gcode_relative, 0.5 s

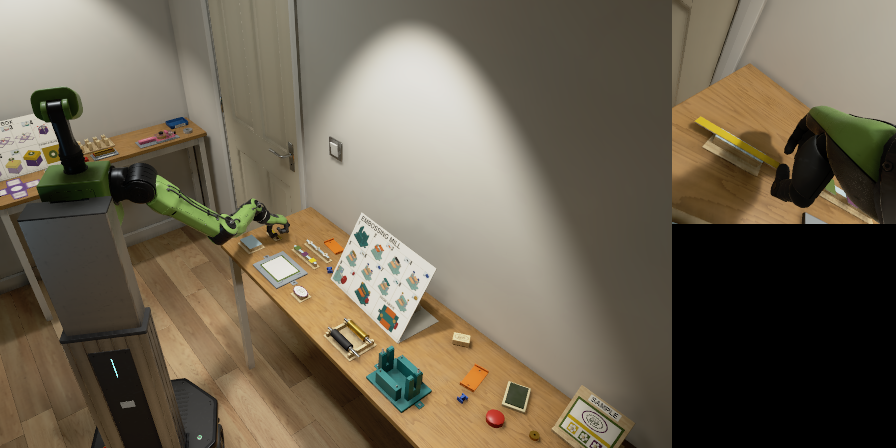R 453 -594 37, -1 -10 -100, 41 -91 9, 7, tips 18 31 106, 18 63 107, 6 43 73, -10 40 65. Base. Camera -1473 -560 1390, 82 -12 -56, -16 -99 -2

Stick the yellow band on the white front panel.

G91 G1 X4.4 Y1.0 Z-18.7 A1.6 B0.3 C0.5 S9.1
